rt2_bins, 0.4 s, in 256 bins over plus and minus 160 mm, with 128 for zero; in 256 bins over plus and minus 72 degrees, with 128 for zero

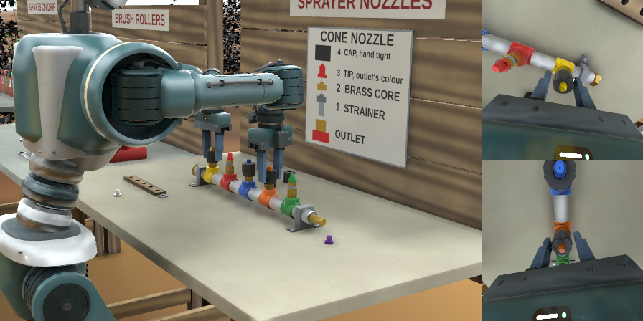R 510 45 95, 0 0 -100, 98 20 0, 43. L 511 329 96, 0 0 -100, -13 99 0, 43. Base. Camera -441 -1351 499, 52 83 -21, 85 -53 0

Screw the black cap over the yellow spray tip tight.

0 128 128 128 128 128 208 155 128 128 128 127 128 208 155 128 128 128
